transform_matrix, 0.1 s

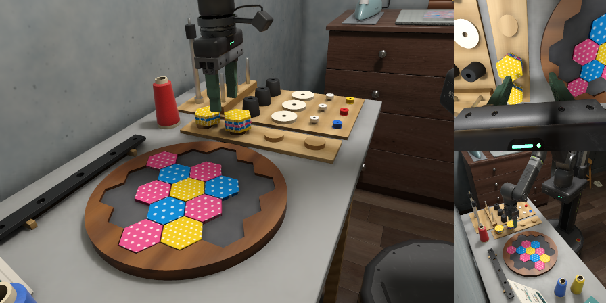R 639 15 103, 0 0 -100, 33 94 0, 64. Camera 556 608 334, 12 -85 -51, -99 -10 -7
matrix: -0.944 0.329 -0.004 0.639 0.329 0.944 0.003 0.015 0.005 0.001 -1.000 0.103; gripper: 0.064

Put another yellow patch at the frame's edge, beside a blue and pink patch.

matrix: -0.944 0.330 -0.006 0.627 0.330 0.944 -0.001 -0.023 0.005 -0.003 -1.000 0.091
